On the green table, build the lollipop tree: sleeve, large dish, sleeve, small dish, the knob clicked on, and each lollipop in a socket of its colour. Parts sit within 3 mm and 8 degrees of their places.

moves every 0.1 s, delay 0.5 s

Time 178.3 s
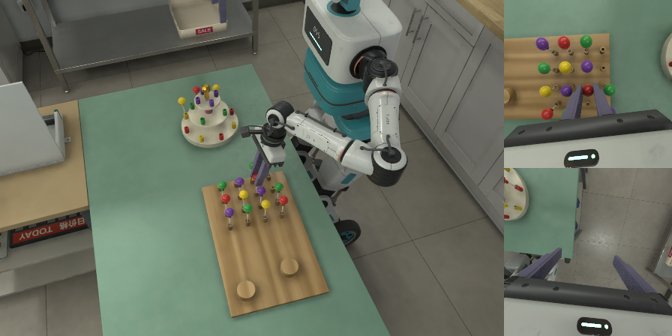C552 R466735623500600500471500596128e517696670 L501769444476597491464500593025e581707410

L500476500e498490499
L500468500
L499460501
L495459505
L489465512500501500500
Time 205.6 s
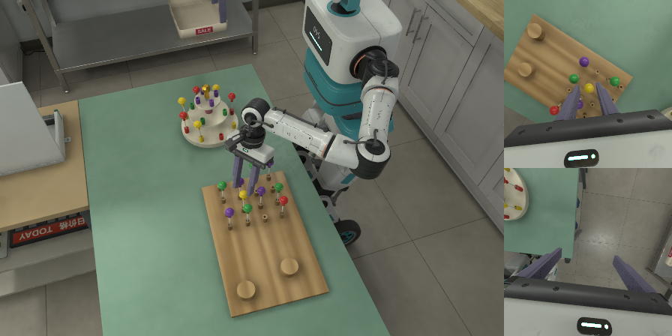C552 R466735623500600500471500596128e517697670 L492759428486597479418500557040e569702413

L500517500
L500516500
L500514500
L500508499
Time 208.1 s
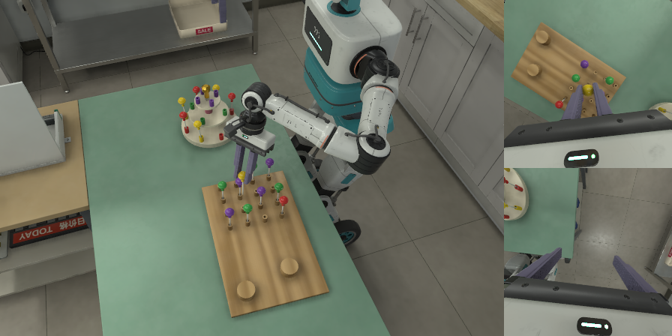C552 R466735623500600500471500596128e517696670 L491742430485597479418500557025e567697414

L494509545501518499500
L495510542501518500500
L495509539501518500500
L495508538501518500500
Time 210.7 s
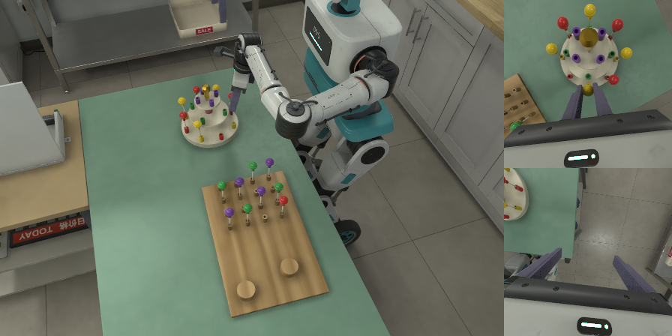C552 R466735623500600500471500596128e517696670 L481760516478597504508498600025e525702445

L501508499
L501507500
hold
hold
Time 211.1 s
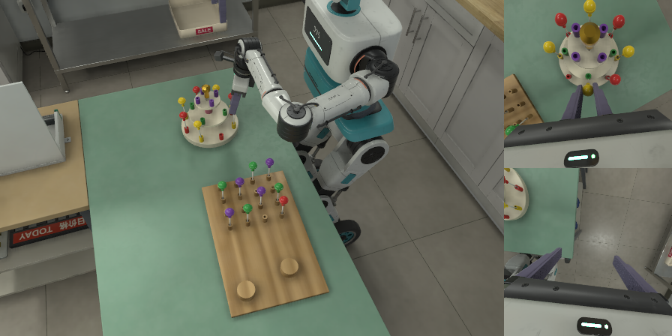C552 R466735623500600500471500596128e517696670 L481763516478597505509497600025e526704444

L500500500500500500515
hold
hold
hold
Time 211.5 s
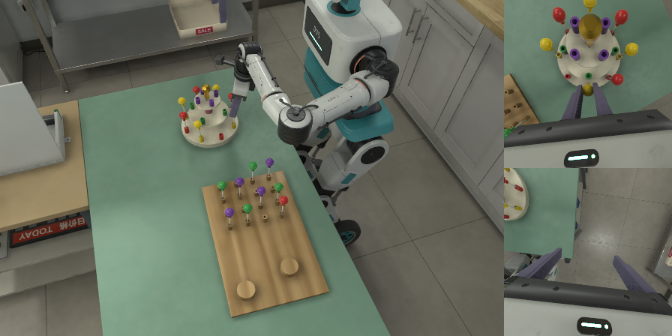C552 R466735623500600500471500596128e517696670 L482766516477597505508497600025e526706443

L500499500
L500493500
L500486500
L500480499
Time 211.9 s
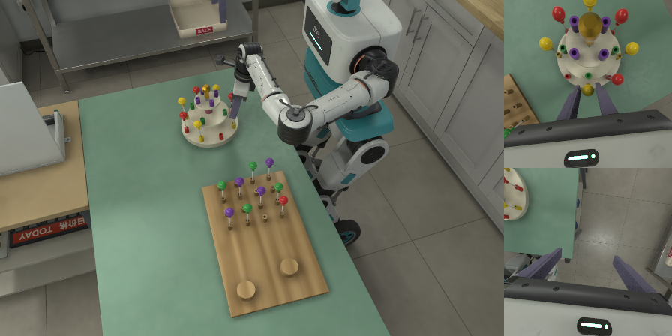C552 R466735623500600500471500596128e517696670 L482766516477597505509497600040e526706443

L501477497
L506477486499498500500
L512480473499496500500
L516486461500492500500e525491471
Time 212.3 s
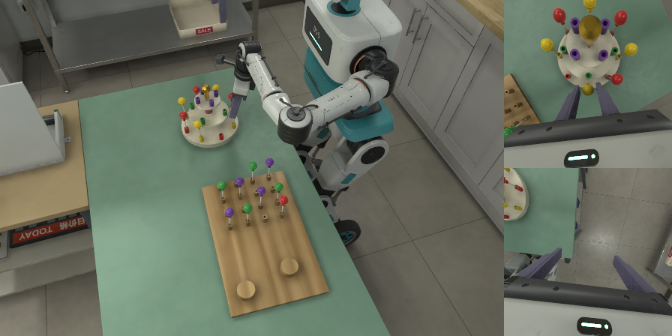C552 R466735623500600500471500596128e517696670 L482762516477597505508497600040e526704443

L519492454500488500500
L520497453500486500500
L520499454499484500500
L519500457499482499500
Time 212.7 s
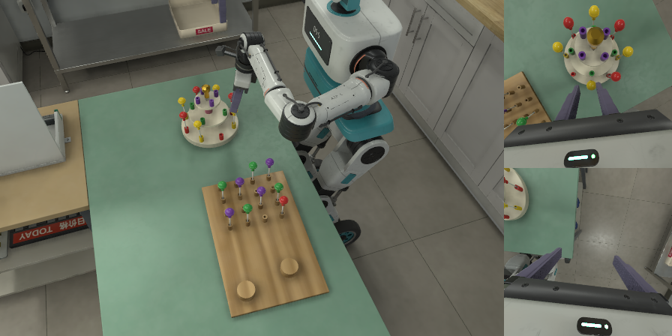C552 R466735623500600500471500596128e517696670 L485752507477597503504498600040e530700439

L517500460499482500500
L516500462499483500500
L516500462499483500500
L516500463499483499500e529498487
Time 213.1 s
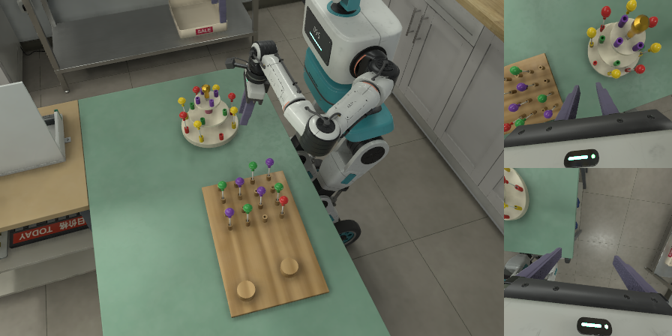C552 R466735623500600500471500596128e517697670 L493751489476597499485497599040e544699425

L516500464499483499500e528498489
L516500463499482500500e530500490
L517501461499482500500
L518500459499483500500
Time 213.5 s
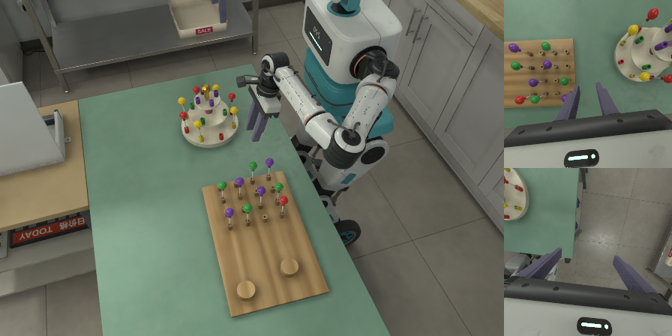C552 R466735623500600500471500596128e517697670 L501751470477597491456498590040e558700417

L519500457499483500500
L520501455499484499500
L521503453499486499500
L519508456499489500500
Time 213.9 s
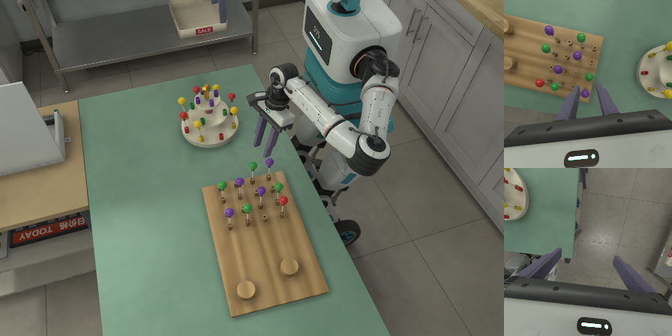C552 R466735623500600500471500596128e517697670 L508751453481597484434499575040e572700412

L517513462499492500500
L511515475
L505514488
L501508496
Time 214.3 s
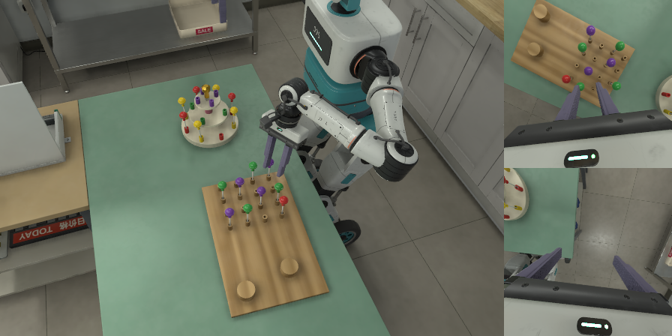C552 R466735623500600500471500596128e517696670 L516752435485597480419500559040e589702410

L501503499
hold
hold
L500506500499499500500
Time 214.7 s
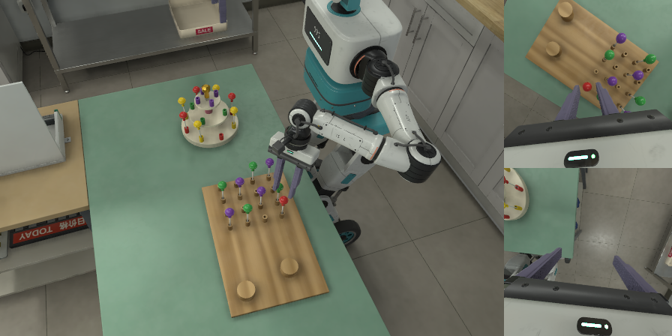C552 R466735623500600500471500596128e517696670 L521758423487597479415500553040e599703410

L500512500
L500516501
L500518500
L500517500
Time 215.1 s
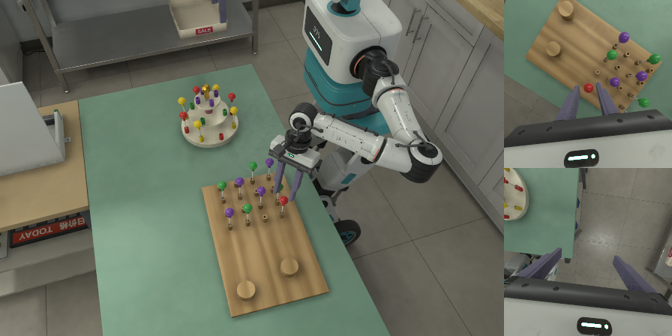C552 R466735623500600500471500596128e517696670 L521759423486597478415500553040e600703410

L500514500
L500508500
hold
hold
